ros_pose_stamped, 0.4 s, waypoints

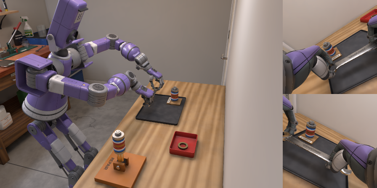R 524 182 67, 6 19 -98, 100 0 6, 0, tips 17 36 121, 17 49 123, 7 45 63, -10 44 56. L 524 359 93, 5 -6 -100, -100 0 -5, 25, tips 15 -26 124, 24 -67 125, 6 -65 125, -10 -43 55. Base. Camera 894 -1026 775, -29 84 -45, 95 31 -4
right_pose: {position: {x: 0.5237, y: 0.1819, z: 0.0672}, orientation: {x: -0.703, y: -0.704, z: -0.088, w: 0.045}}
right_gripper: {position: 0.0000}
right_thumb: {thumb_x: 0.0173, thumb_y: 0.0362, thumb_z: 0.1215}
right_index: {index_x: 0.0173, index_y: 0.0491, index_z: 0.1227}
right_middle: {middle_x: 0.0066, middle_y: 0.0449, middle_z: 0.0627}
right_ring: {ring_x: -0.0101, ring_y: 0.0436, ring_z: 0.0559}
left_pose: {position: {x: 0.5238, y: 0.3594, z: 0.0932}, orientation: {x: 0.707, y: -0.706, z: 0.040, w: 0.005}}
left_gripper: {position: 0.0246}
left_thumb: {thumb_x: 0.0153, thumb_y: -0.0260, thumb_z: 0.1245}
left_index: {index_x: 0.0239, index_y: -0.0667, index_z: 0.1252}
left_middle: {middle_x: 0.0059, middle_y: -0.0645, middle_z: 0.1250}
left_ring: {ring_x: -0.0103, ring_y: -0.0432, ring_z: 0.0552}
base: {forward: 0.0000, left: 0.0000, turn_left: 0.000}

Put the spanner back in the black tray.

right_pose: {position: {x: 0.5232, y: 0.1808, z: 0.0248}, orientation: {x: -0.703, y: -0.704, z: -0.091, w: 0.046}}
right_thumb: {thumb_x: 0.0183, thumb_y: 0.0542, thumb_z: 0.1145}
right_index: {index_x: 0.0208, index_y: 0.0320, index_z: 0.1142}
right_middle: {middle_x: 0.0066, middle_y: 0.0444, middle_z: 0.0631}
left_pose: {position: {x: 0.5234, y: 0.3583, z: 0.0490}, orientation: {x: 0.705, y: -0.708, z: 0.041, w: 0.004}}
left_gripper: {position: 0.0097}
left_thumb: {thumb_x: 0.0141, thumb_y: -0.0530, thumb_z: 0.1154}
left_index: {index_x: 0.0220, index_y: -0.0504, index_z: 0.1197}
left_middle: {middle_x: 0.0059, middle_y: -0.0543, middle_z: 0.1210}
left_ring: {ring_x: -0.0103, ring_y: -0.0432, ring_z: 0.0551}
base: {forward: 0.0000, left: -0.0001, turn_left: 0.000}
